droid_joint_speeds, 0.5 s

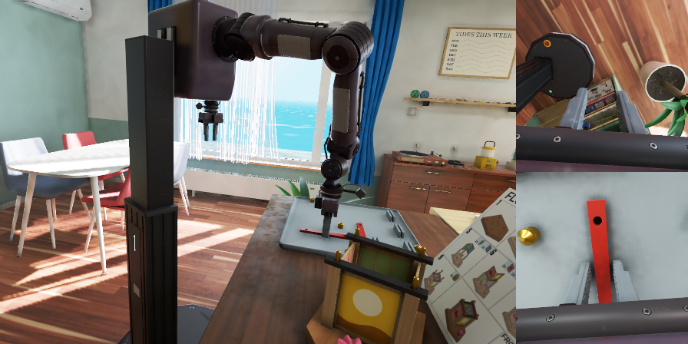R joints 51 83 -109 99 -33 -12 -22, 255 -452 21, 0 0 -100, -85 -53 0, 27. L joints 84 69 -105 136 -77 -16 66, 299 235 217, 0 0 -100, 100 1 0, 36. Torso joints 941. Base. Camera -528 -886 422, 70 67 -25, 70 -71 7

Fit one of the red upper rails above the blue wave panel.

[0.00, 0.00, 0.00, -0.01, -0.01, 0.01, 0.00, 0.93, 0.00, 0.00, 0.00, 0.00, 0.00, 0.00, 0.00, 0.67, 0.000, 0.000, 0.000, 0.000]
